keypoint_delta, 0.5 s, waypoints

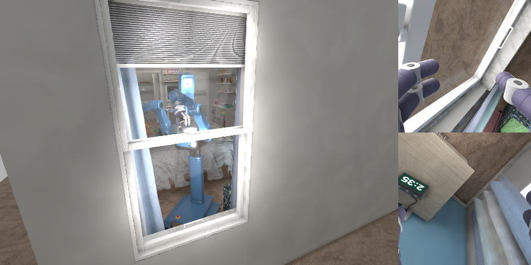R -524 458 1462, 0 100 0, 92 0 -39, 126, tips 0 -75 146, 12 74 147, -12 74 147. L -111 289 1200, 26 86 -44, -61 50 61, 61, tips 0 43 146, 12 -35 147, -12 -35 147. Camera 1700, -1 27 96, 100 3 0

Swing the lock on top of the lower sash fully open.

R500500501500500499500500499 L495505470536470442487452458t500491500i500503500m500503500
